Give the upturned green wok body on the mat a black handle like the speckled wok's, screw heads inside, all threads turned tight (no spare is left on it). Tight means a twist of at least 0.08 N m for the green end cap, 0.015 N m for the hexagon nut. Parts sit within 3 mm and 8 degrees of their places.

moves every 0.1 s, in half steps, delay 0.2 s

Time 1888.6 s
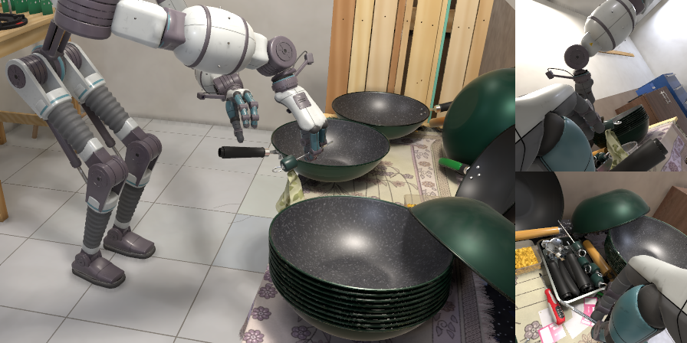C528 R539649567507596526551519416000t521548653i530567655m506568655e418556537 L496656620522565427479576561070t521487653i530397655m506397654e451642787

R518494509512492510500 L516466491511516473500
R518496507512492510500 L521480484511516471500
R520498506512494510500 L526492478511514473500
R520498506510494508500 L527498474511514473500
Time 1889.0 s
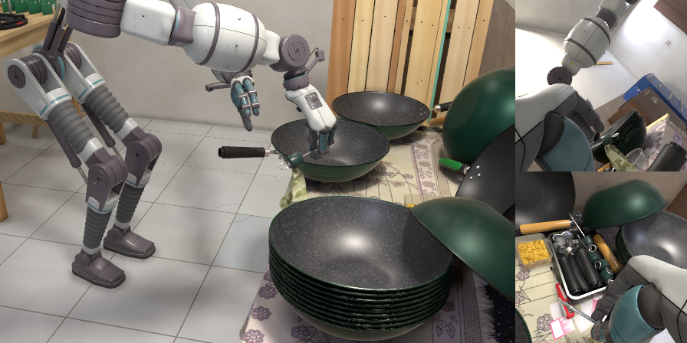C528 R542648569500594533554528420000t521548653i530567655m506568655e422556540 L499649619528565429499574568070t521487653i530397655m506397654e470631787

R520494508510494508500 L527498474511514473500
R518496509510494510500e528498519 L527500474513514473500
R518496509512492510500e528498519 L525500473513516473500
R520496508512492508500 L527500472511516473500
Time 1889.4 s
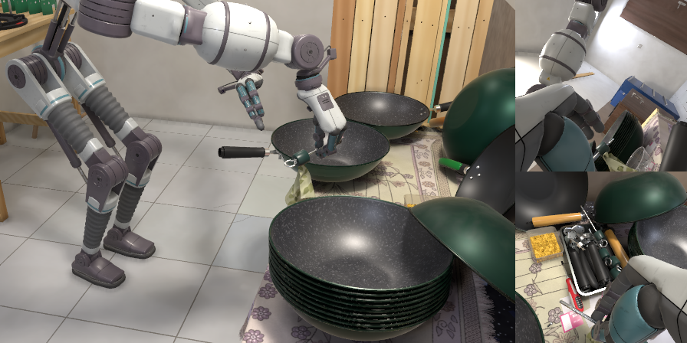C528 R546647571491591540555538426000t521548653i530567655m506568655e428556543 L505648613535564432521566572070t521487653i530397655m506397654e486620782

R520496506510494508500 L527500474511514473500
R520496508510494508500 L527500474513514473500
R518496509510494510500 L527500474513514473500
R518496509510494510500 L525500473513514473500
